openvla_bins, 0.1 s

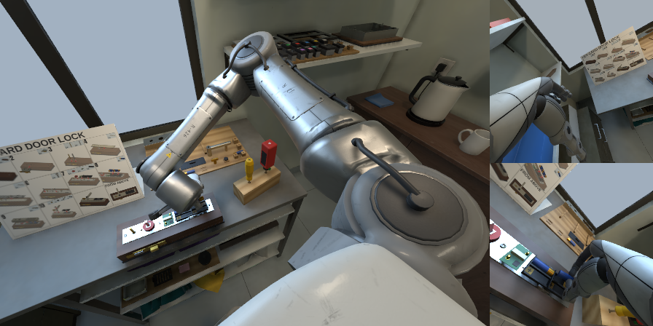R -161 128 654, 18 62 76, -38 -67 64, 1, tips 18 38 122, 19 62 124, 7 48 68, -11 46 60. L -619 225 47, 0 70 72, 63 56 -54, 104, tips 9 10 133, 25 -112 135, 7 -113 135, -11 -113 131. Base. Head -39 46. Camera 658, 0 -70 -72

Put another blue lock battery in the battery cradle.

128 128 129 128 127 127 0 128 128 128 128 128 128 128 128 128 128 128 128 128 128 128 128 128 128 255 128 128 128 128 128 128 128 128 128 128 128 128 128 128 128 128 128
